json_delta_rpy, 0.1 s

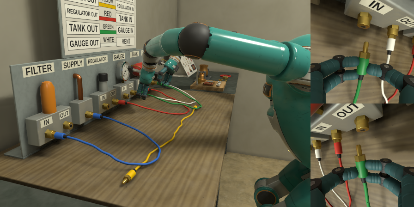R 663 -192 72, 34 49 -80, -8 -83 -54, 8, tips 0 -14 129, 12 12 130, -12 11 130. L 662 51 72, 33 -37 -87, 9 -90 42, 9, tips 0 14 129, 12 -12 130, -12 -12 129. Base. Camera 263 1052 325, 31 -91 -26, -95 -33 1

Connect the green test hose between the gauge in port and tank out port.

{"right": {"position": {"x": 5.1, "y": 0.0, "z": -6.3}, "grip": 0.00}, "left": {"position": {"x": 4.9, "y": 0.0, "z": -6.2}, "grip": 0.00}}
